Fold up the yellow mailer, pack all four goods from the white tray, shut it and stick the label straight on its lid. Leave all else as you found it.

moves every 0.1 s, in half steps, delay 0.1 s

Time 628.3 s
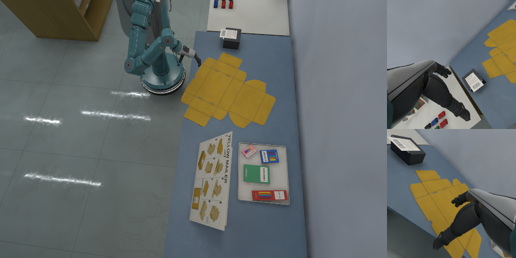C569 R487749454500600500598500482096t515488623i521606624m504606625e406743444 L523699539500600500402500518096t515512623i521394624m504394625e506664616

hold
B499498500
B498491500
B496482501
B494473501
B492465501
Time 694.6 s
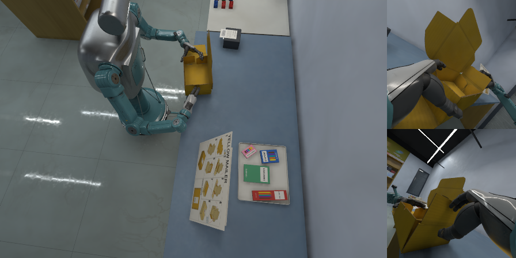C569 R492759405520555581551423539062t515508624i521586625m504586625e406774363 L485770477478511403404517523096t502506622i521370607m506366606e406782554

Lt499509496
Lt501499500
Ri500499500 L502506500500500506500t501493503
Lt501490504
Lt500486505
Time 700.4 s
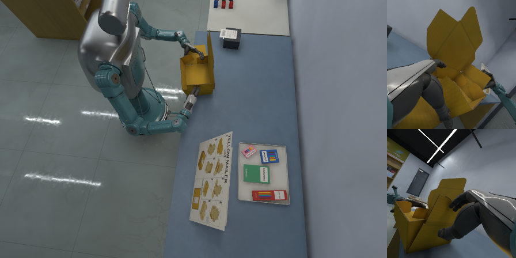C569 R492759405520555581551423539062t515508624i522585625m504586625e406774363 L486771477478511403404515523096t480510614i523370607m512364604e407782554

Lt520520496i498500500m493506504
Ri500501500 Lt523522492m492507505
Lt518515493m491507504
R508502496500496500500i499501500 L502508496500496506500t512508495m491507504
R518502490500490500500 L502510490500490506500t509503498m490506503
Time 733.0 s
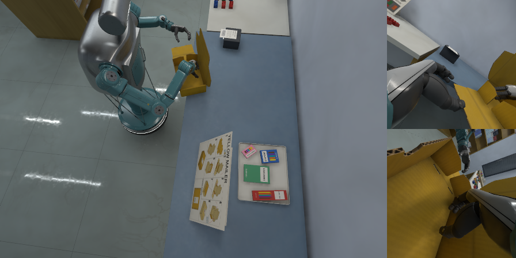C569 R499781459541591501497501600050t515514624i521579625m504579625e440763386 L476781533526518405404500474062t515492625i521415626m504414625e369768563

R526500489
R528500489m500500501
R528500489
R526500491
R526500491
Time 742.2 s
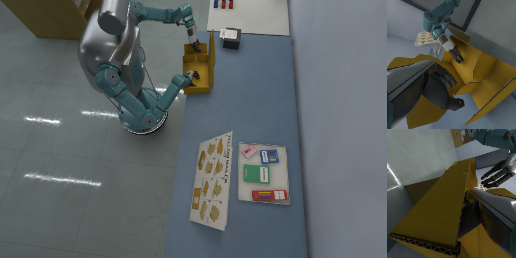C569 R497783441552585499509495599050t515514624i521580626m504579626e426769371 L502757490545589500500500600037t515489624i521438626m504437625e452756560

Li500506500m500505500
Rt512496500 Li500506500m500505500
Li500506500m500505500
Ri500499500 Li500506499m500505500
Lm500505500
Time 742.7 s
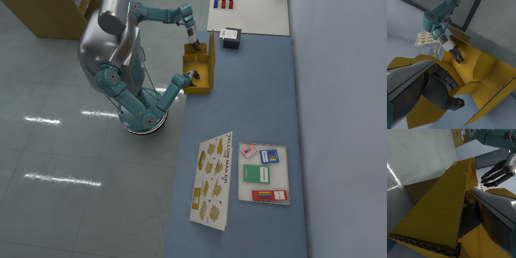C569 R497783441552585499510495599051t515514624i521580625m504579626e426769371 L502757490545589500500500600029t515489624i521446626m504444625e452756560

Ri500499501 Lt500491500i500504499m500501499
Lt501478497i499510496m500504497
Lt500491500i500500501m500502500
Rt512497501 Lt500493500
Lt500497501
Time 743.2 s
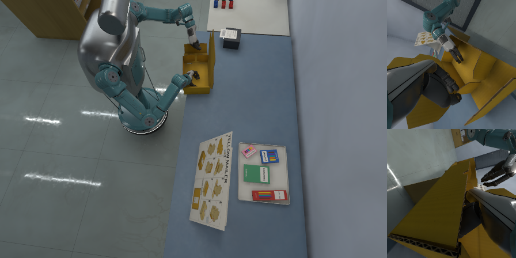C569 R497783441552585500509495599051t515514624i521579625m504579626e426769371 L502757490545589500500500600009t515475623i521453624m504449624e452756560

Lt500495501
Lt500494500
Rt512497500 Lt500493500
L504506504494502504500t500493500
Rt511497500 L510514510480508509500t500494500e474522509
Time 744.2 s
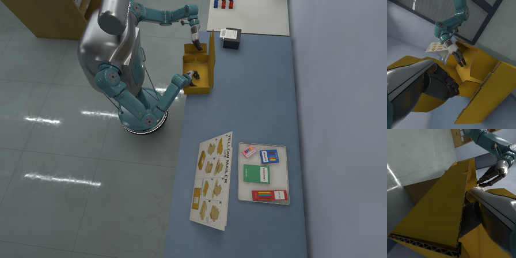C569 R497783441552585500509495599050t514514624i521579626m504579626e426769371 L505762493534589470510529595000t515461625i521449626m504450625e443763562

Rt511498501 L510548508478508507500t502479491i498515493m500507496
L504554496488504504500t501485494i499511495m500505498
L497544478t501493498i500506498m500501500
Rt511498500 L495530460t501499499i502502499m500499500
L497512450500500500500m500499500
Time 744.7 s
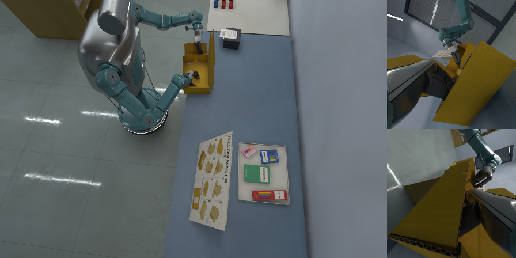C569 R497783441552585499510495599050t514514625i521580626m504579626e426769371 L505773491528585456513542590000t514458624i521449626m504451625e439769558

L503504444t501500499i500501499
L515502444t501497499i500500499
Rt510498500 L527504449
L535504459
L531504473
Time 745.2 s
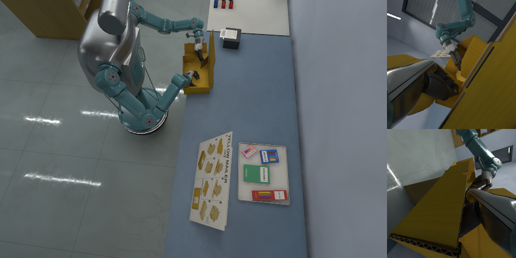C569 R497783441552585500509495599050t514514624i521579626m504579626e426769371 L509774478528585456514542590000t514461624i521452625m504451624e445770549

Ri501499500 L516502490i501499500
Rt510499501 L492500512t501497499
L469498537
L461490553
L476474561i500498500
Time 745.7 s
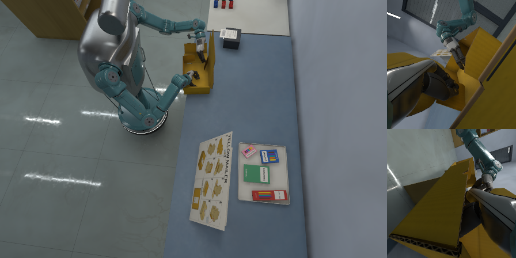C569 R497783441552585500510494599050t514514624i521580625m504579626e426769371 L508774479528585456513542590000t514461624i522452625m504451624e444770551

L485462556500500504500
L485454540500500512500
L473460527501502522500
L460478519501502532500
L450496515499500538500
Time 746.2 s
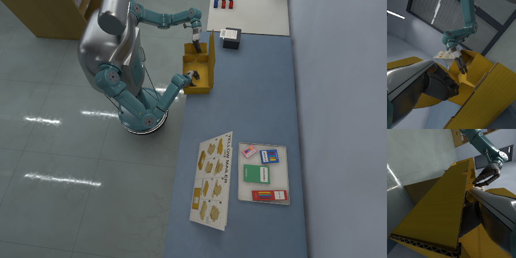C569 R497783441552585499510495599050t514514625i521580625m504579626e426769371 L500764492519588456509543590000t514461624i521452625m504451625e441765562

Ri502498499 L446502513499500540500
Rt510499500 L452514511501500534500t500497498
L468534505501500524500
Ri501498500 L484548492500502514500
L499542476
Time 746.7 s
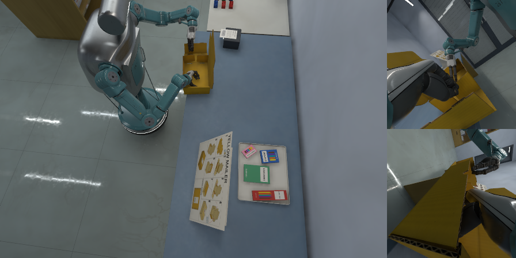C569 R497783441552585499510495599050t514514624i522579624m504579626e426769371 L487768494494589456496544590000t514461623i521452625m504451625e435767565

Ri500498501 L509526460
L511510450
L505504444
L491502444e507516468
L477500449
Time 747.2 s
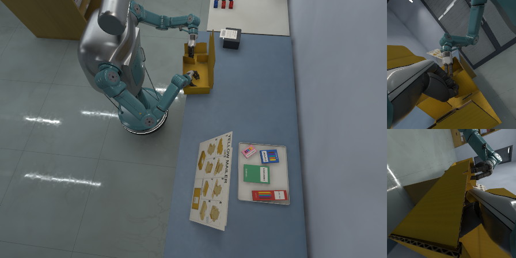C569 R497783441552585500509494599050t514514624i521579625m504579626e425769371 L488773483492589456497544590000t514461623i521452625m504451624e438770557

L467500459
L469502473
Ri500499501 L484502488
L506502508
Rt510500500 L533502531
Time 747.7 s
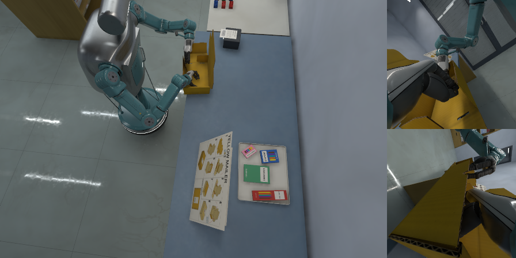C569 R497783441552585500509494599050t514514624i521579625m504579626e425769371 L482773475493589456497544590000t514462623i521453625m504451625e436772555

L543494551
Ri501500500 L534482563
L518468560
Rt509501501 L505454540
Ri501501500 L502454518
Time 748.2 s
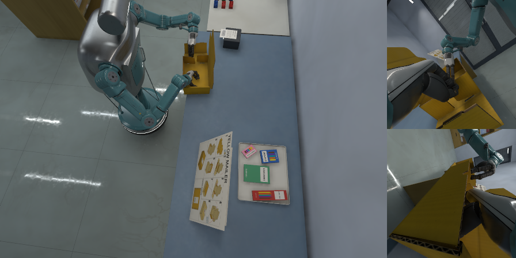C569 R497783441552585500509494599050t514514624i521579626m504579626e425769371 L489768489493589456496544590000t514462623i521452625m504451625e439767562

L502474506
hold
Ri501500499
hold
L500502500498498502500
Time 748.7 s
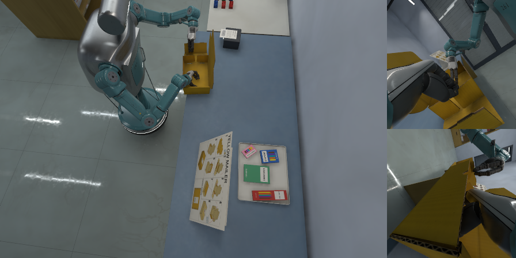C569 R497783441552585499510495599050t514515624i521580625m504579626e426769371 L488763490493589456497544590000t514461623i521452625m504451625e440765562

L492500504492490508500
Rt510499500 L480496509484482516500
L472496511481476521500
Ri500499501 L470496511481476523500
L470496513481476523500
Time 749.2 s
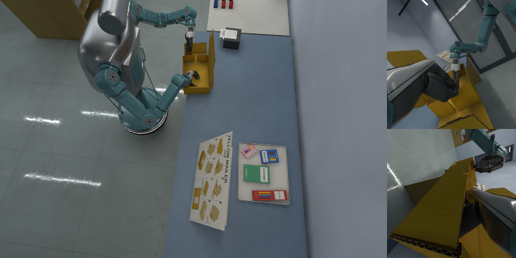C569 R497783441552585499510495599050t514515624i521580625m504579626e426769371 L484762492490583445479552582000t514461623i521452625m504451625e429769566

L472496513481476523500
L472500511481476523500
L472504513481476523500
L472508515479476523500
L474512515479476521500
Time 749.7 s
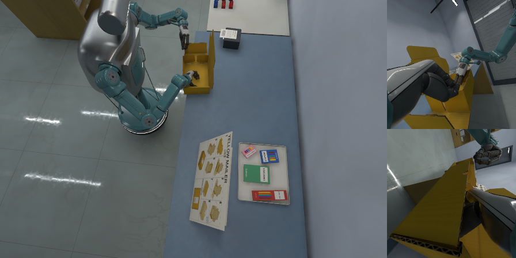C569 R497783441552585500509494599050t514514624i521579625m504579626e425769371 L476761495489569428451559564000t514461623i521452625m504451625e409774567

L474518515481476521500
Ri501500501 L474522517481476523500
Rt510500501 L476524519481476523500e417512468
L476524519481476523500
Ri501501500 L476526517481476523500
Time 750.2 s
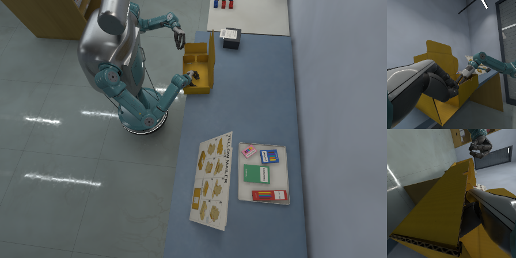C569 R497783441552585500509494599050t514514624i521579626m504579626e425769371 L469765499495552415428556539000t514461623i521452625m504451625e387777560

L476526517481476521500
R502524498 L480530515481476521500
L486532512481476523500
L490536510481478523500
L494540508481476523500e453488467
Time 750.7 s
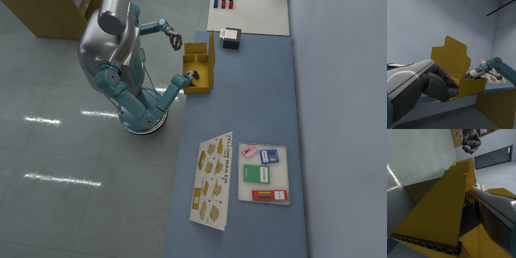C569 R497783441552585500510494599049t514515625i521579626m504579626e426769371 L464771502505537407413547514000t514461623i521452625m504451625e371776551

Ri501500500 L498544504481476523500e458482485
Rt510499500 L502546502481476521500e466478499
L504550502481476521500e472480503
L504550502481476523500e478484503
L504550500481476523500e482488500
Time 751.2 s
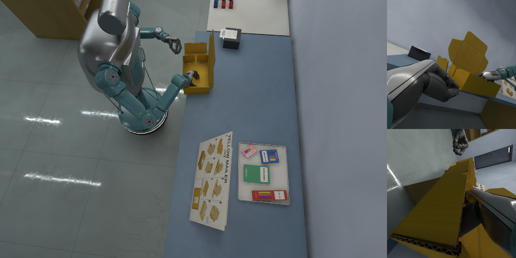C569 R497783441552585500510494599050t514515624i521579625m504579626e426769371 L464783503521521405405527485000t514461623i521452625m504451625e360771547

Ri501501500 L508548500481476523500t501496500e488492496
L520544497483478520500e502504492
Rt509499500 L536536495486482516500
L548522493492488510500
L554508491t501497499
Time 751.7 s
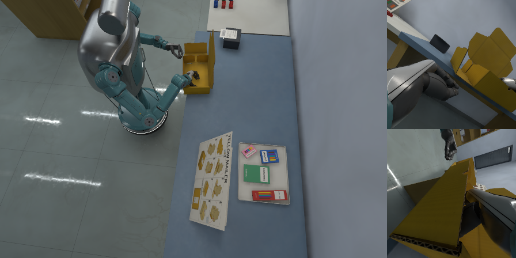C569 R497783441552585500510494599050t514515624i521580625m504579626e426769371 L468793503535511407407507465000t514461624i521452625m504450625e360772545

L556502491i500499500
L554498491502500500500
L542488493506504498500
L526476497512508494500
L516468502516510492500
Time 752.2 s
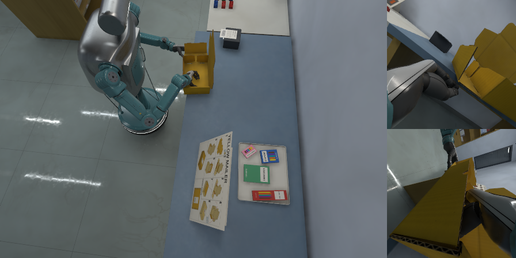C569 R497783441552585500510494599050t514515624i521579625m504579626e426769371 L482792501536513407407508465000t514461624i521452625m504450625e374777553

L512464500516510490500
L512464498520514485500
L512464496522516481500
L514466496523516479500i501497500
Rt510499501i500500501 L514470494523516477500
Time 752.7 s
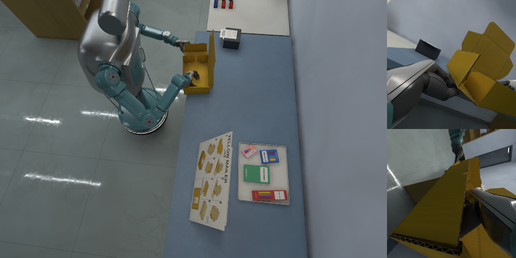C569 R497783441552585500510494599050t514514624i521579625m504579626e426769371 L484784501528524407405523478000t514461624i521453625m504450625e381773564

L514474490525518477500
L514474488523518477500
L514476488523518477500t501497499
L514478488521518477500
Ri501501500 L510486490514512486500
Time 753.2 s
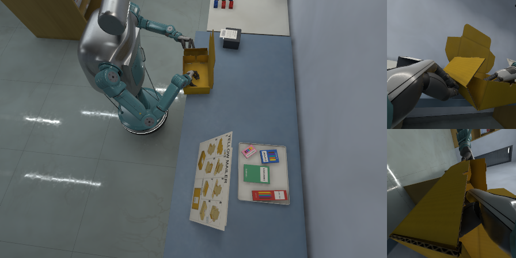C569 R497783441552585500509494599050t514514624i521579626m504579626e426769371 L487777499520539410411545500000t514462624i521453624m504450625e391771570

hold
Li501496501
Ri501501500 L504502498500500500500
hold
hold
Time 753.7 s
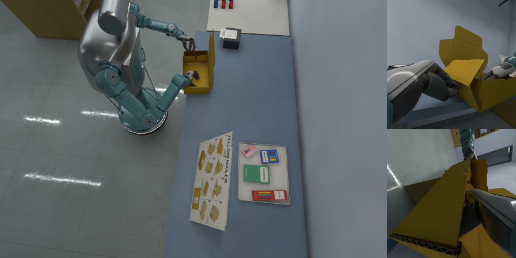C569 R497783441552585500509494599050t514515624i521579626m504579626e426769371 L488775497518544412414551508000t514462624i522453624m504450625e394771570

L508494494508508492500t500499499i501494501m500499500
L514488490516514484500t500509500i502482504m500489501
L518486486517516480500t500520500i502472503m500480501
L518488486517518478500t501522500i502473501m500478500
L516486484517518478500i500477498m500483500
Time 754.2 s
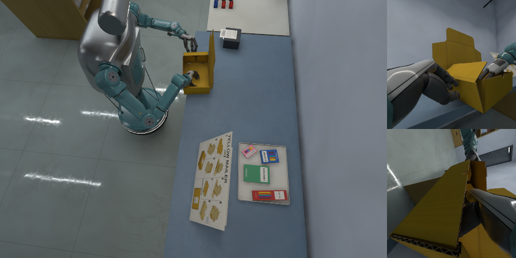C569 R497783441552585500510495599050t514515624i521579625m504579626e426769371 L491773495515552416424560524029t514478624i523434627m504433625e402772571

L516486482517518478500t501507500i498482496
L513486480517520478500i498487497
L513488480517520478500i498494498
L511488480517520478500t500499500i500502501m500498500
Rt509499500i500501500 L511488480517520478500i500506502
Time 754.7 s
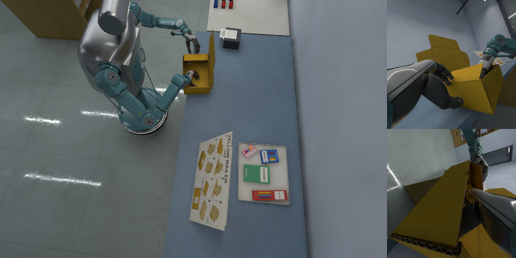C569 R497783441552585500510495599050t514515625i521579625m504579626e426769371 L493769490512562422444569546049t514485624i521417624m504425625e413771570

L511488480517520478500m501497501
L509490480517522476500t501499501i500504501
Ri501501500 L507492480517522476500
L505492478517522476500
L505494478519522475500
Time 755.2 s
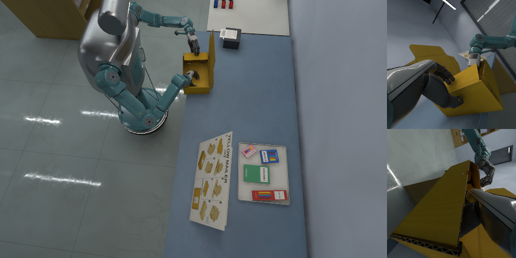C569 R497783441552585500509495599050t514515624i521579625m504579626e426769371 L495767486512570430468570564047t515484625i521423626m505422626e423770568

L505494478519522475500
L505498480519520477500m499501500
L506502482521518477500t499497499
Rt510498501 L506504486523516477500
L508508488523514477500t499496499
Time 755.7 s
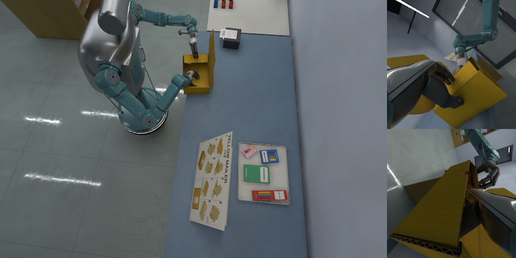C569 R497783441552585500510495599050t514515624i521579625m504579626e426769371 L496767481518580443498558581047t515485624i521423626m504423626e435766566

L508514488525508477500
L510518490527500477500
L510520492529496475500
Rt510498500 L512522494529494477500i500501500
Ri501501501 L512524496529492477500
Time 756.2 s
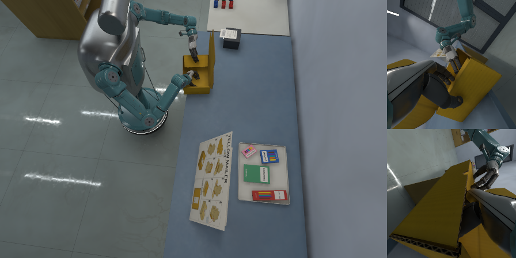C569 R497783441552585499510495599050t514515624i521580625m504579626e426769371 L498770480533586462509537592045t515483624i521422626m504423626e439763566

L512526496529492477500i500502499
L512528496527490479500
L514532498527488479500t500501500
Ri501501500 L514532500527486479500
L514528500527486479500i500503500
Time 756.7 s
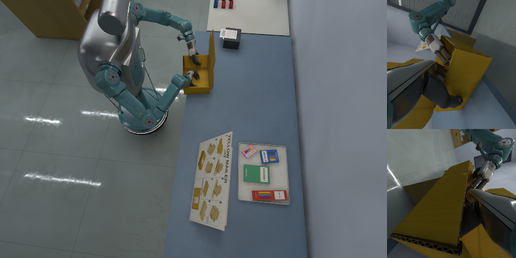C569 R497783441552585500509494599050t514514624i521579626m504579626e426769371 L502778480554583491504508600044t515482624i521422625m504423626e442763563

L510518498518490488500
hold
Li500502501
hold
hold
L502504506t500496501i500501500m500506500
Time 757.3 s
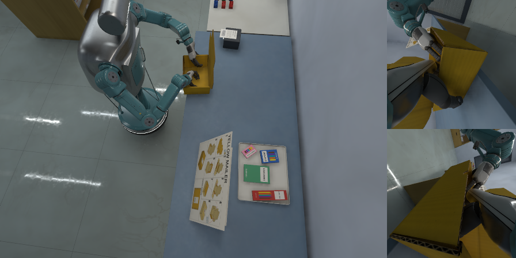C569 R497783441552585500509494599050t514515624i521579625m504579626e426769371 L503779480559581500500501600044t515483624i521423626m504423626e443764561

L502504508i500500499
L502504510t500496500m500506499
L504504510t500495500m500501500
L504504510t500495500i500500501m500501499
Rt510498501 L504504510i500500501
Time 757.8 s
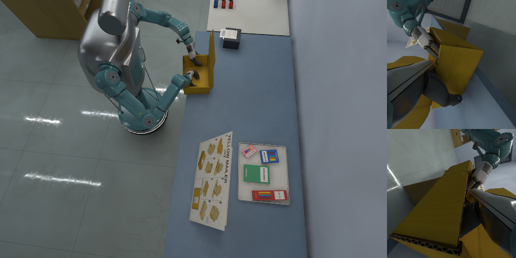C569 R497783441552585500510494599050t514515624i521579625m504579626e426769371 L503780482559581500500501600037t515476625i521422625m504426626e442763563

L502504510t500496500
L502502508t500495500m500501500
L504502506
Lt500496500
Lt500496500i500501499
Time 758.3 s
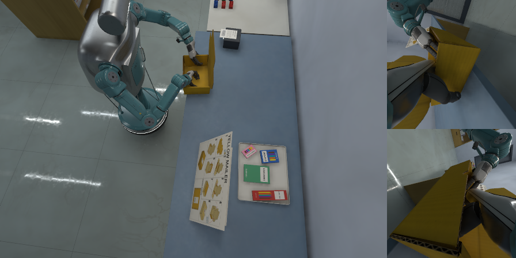C569 R497783441552585500510495599050t514515624i521580625m504579626e426769371 L504780484559581500500501600033t515470625i521421626m504424626e441763564

L502502502500500500500
Lt500496500
Lt500496500i500501500
Lt500496500i500500501
Lt500496500i500500501
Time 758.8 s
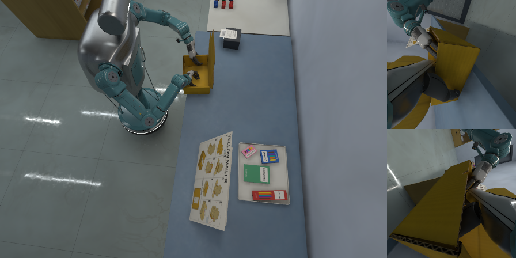C569 R497783441552585500510495599050t514515624i521580625m504579626e426769371 L503780484559581499500501600027t515464625i521420626m504424626e441763565

Lt500496500i500501500
Ri501500500 Lt500499499
Rt510497500 Lt501488495i500510498m501507498
Lt503475488i499519496m501512496
Ri501500501 Lt504467482i499525494m501516495
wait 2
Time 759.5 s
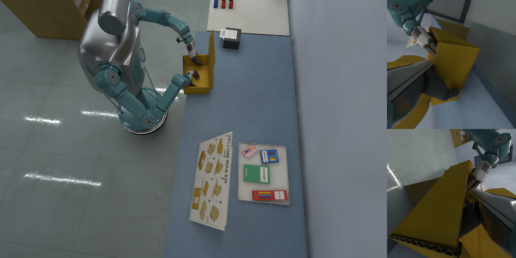C569 R497783441552585500510494599050t514514624i521579625m504579626e426769371 L504780484559581499500501600020t516460623i521424625m504426625e441763565

hold
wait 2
Rt510499501
Ri501502500
hold
hold
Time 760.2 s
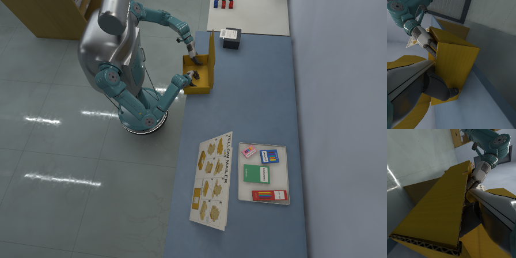C569 R497783441552585500509494599050t514514625i521579626m504579626e426769371 L504780484559581499500501600020t516460623i521424625m504426625e441763565

Rt510498500 L502502500
L502502502
L502502504
hold
hold
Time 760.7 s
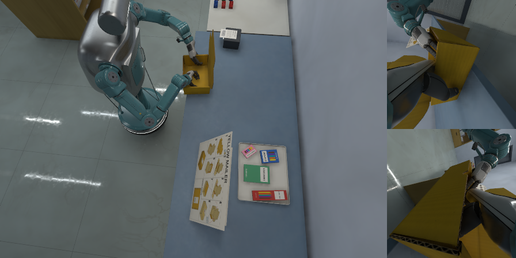C569 R497783441552585500509494599050t514515624i521579626m504579626e426769371 L504780484559581499500501600019t516459623i521424625m504426625e441763565

Ri500501499
hold
Ri500501500
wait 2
Lt501484493i500511498m500507498
Lt500499500i500500501m500501500
L502500502t500501500i500499500m500499500
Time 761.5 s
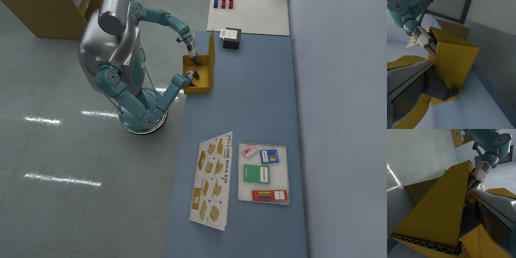C569 R497783441552585500509495599050t514515624i521580625m504579626e426769371 L504780484559581499500501600020t516460623i521423625m504426625e441763565

L502500500
L504498496
L504498494
L504496494i500502500
Ri501501501 L502498492t500497499i500501500m500502500
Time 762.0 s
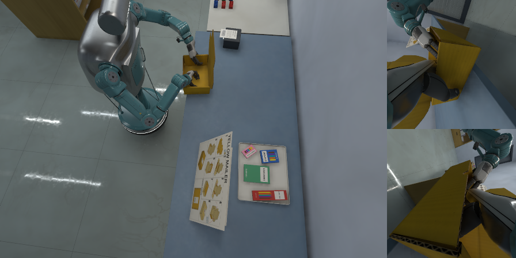C569 R497783441552585500509495599050t514514624i521579625m504579626e426769371 L504780484559581500500501600024t516463624i521422625m504425625e441763564

L502498494i500502500m500503500
Lt499495499i500503500m500504500
Lt499494498i500504500m500504500
Rt510499501 L502500496t499493498i500504500m500504500
Lt499492498i500504500m500504500
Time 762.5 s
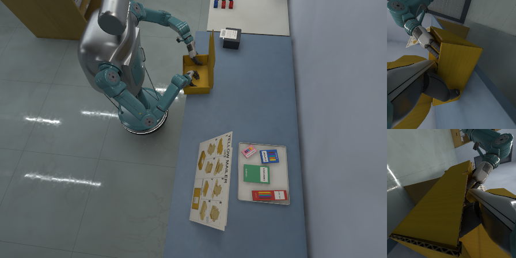C569 R497783441552585500509494599050t514514625i521579626m504579626e426769371 L504779483559581500500501600021t516465624i521427625m504429626e442763564

Lt499494498i500503500m500503499
L502500498t501481493i500511498m500506498
Lt503469485i500519495m500511496
L502500500t504465481i500522493m500512495
Ri501502500 Li499522493m500513495
Rt510499500 Lt503466482
L502500500
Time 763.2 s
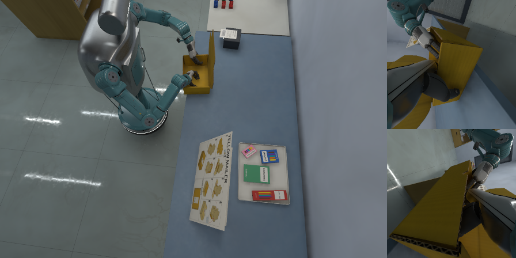C569 R497783441552585500510495599050t514515625i521579626m504579626e426769371 L504779483559581499500501600018t517463624i521429625m504431625e442763564

Ri501501500 L502500500498502500500m501512496
Rt510498500 L502498502496502500500
L502498502494504500500
L502498500494504500500
L502498500494504500500
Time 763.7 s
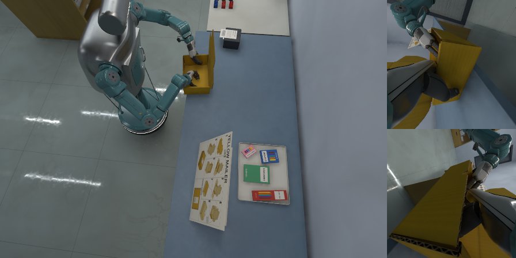C569 R497783441552585500510494599050t514514624i521579625m504579626e426769371 L504780484559581496502504600014t516461623i520431624m504432625e440762566

L502496498494504500500
Ri501502500 L500496498494504498500
L500496498494504498500t503471485i500516495
L498496496494504500500
L498496496494504500500
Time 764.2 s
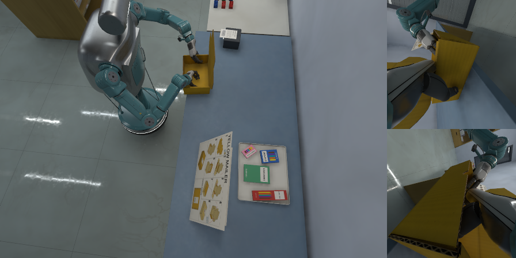C569 R497783441552585500510494599050t514514624i521579625m504579626e426769371 L504780485559580491505507600007t517458622i520436624m504436624e439762568

hold
Rt510500501 Lt503471485i500515495m500509497
hold
Rt510501501 Lm500509497
Ri501503501 L500496494
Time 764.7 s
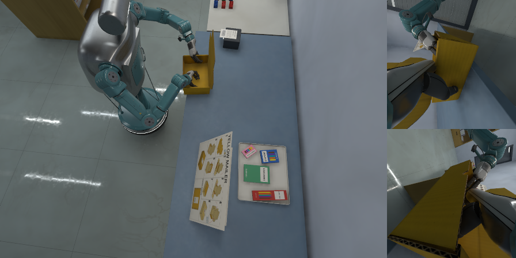C569 R497783441552585499510495599051t514513624i521579625m504579626e426769371 L504780485559580489506509599003t517456622i521438624m504437624e439761568

Rt510501500
hold
hold
hold
Rt503506500i500495500m500494499 L500498494500500500500t501485493i499507497m500505498
Rt501511500i500490500m500489500 L500498492502498500500t500499500i500501500m500501500
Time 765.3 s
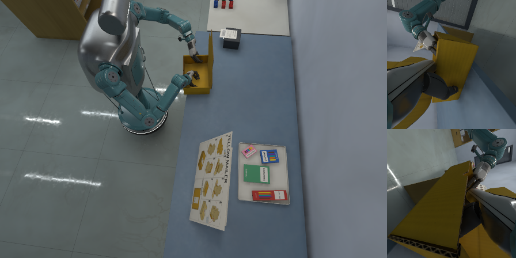C569 R497783441552585500510494599051t514513624i521579625m504579626e426769371 L504780485559580489507509599003t517456622i521438624m504437624e439761568

Rt501505500i500497500m500499500 L500500490504496500500t500501500i500499500m500499500
R502520500500498502500t503512499i501492499m500499499 L500502490506494500500t500501500i500498500m500498500
R508508506498490502500t504517497i501487498m500497499 L500504492508494500500t500500499i500497500m500497500
R514492514498482504500t504517497m500494499 L502506494508496502500t500499499i500497500m500496500
R514472516498482502500t502513497i500489498m500495499 L502506494506496502500t500500499i500497500
